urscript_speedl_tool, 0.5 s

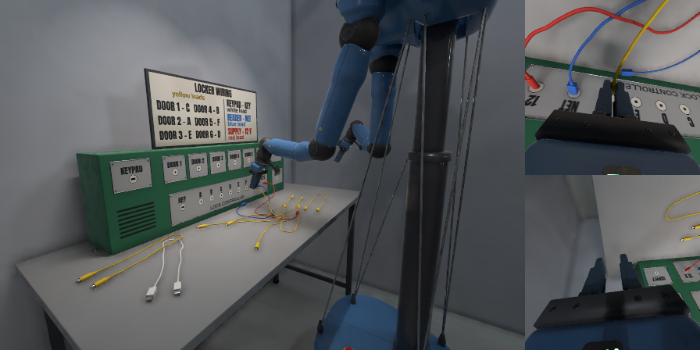R 461 168 1484, -42 88 21, -45 0 -89, 28. L -50 256 1187, -32 92 22, -58 0 -82, 10. Base. Camera 1157, 0 17 99, 100 2 0

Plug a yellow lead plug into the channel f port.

speedl(in_tool([0.000, 0.000, 0.000, 0.00, 0.00, 0.00]), a=5) # right
rq_move(178) # right
speedl(in_tool([-0.009, -0.001, 0.011, 0.00, -0.01, 0.01]), a=5) # left
rq_move(255) # left
set_base([0.000, 0.000, 0.000])
